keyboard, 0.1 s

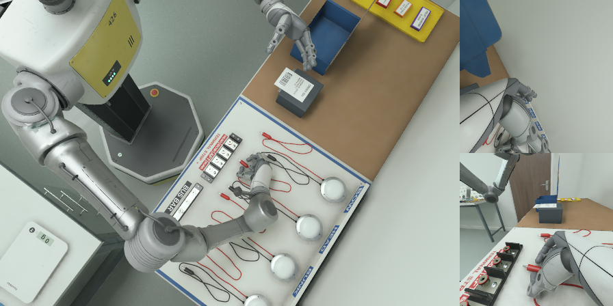R 68 1090 186, -48 79 39, 63 0 77, 10, tips 17 32 121, 18 70 123, 7 47 80, -11 44 71. L 172 764 415, -13 -9 -99, -92 -35 16, 104, tips 9 10 133, 25 -112 135, 6 -113 135, -11 -113 131. Base. Camera 1093, 2 98 20, 100 -2 0

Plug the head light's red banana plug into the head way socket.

-
